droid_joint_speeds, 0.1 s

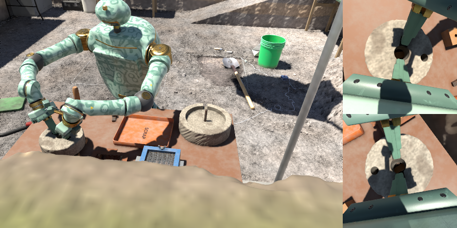R joints 100 21 -83 73 -105 81 -66, 642 -25 89, 5 47 -88, 100 1 6, 0. L joints 90 16 -61 65 119 -104 -15, 645 42 89, -5 -47 -88, -100 1 5, 0. Torso joints 166. Base. Camera 1254 827 863, -73 -34 -59, -43 90 2

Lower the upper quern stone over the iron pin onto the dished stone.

[0.01, -0.08, -0.03, -0.15, 0.04, 0.08, -0.09, 1.00, -0.03, 0.04, -0.02, 0.12, -0.10, 0.06, 0.02, 1.00, 0.000, 0.000, 0.000, 0.00]
